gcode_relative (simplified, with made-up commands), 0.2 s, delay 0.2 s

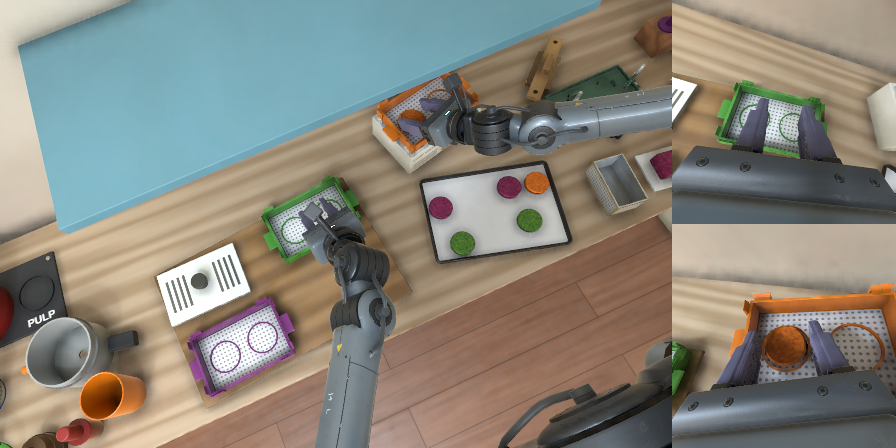R 625 64 113, 76 30 -57, 36 -93 0, 57. L 495 348 151, 80 12 -59, 15 -99 0, 36. Base. Camera 162 377 959, 34 -7 -94, -40 -91 -8

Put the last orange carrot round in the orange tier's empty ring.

T1 G91 G1 X-23.1 Y-21.3 Z8.9 A0.0 B0.0 C1.9 S64.8
T2 G91 G1 X-21.3 Y42.3 Z-2.3 A0.0 B0.0 C-0.6 S36.3
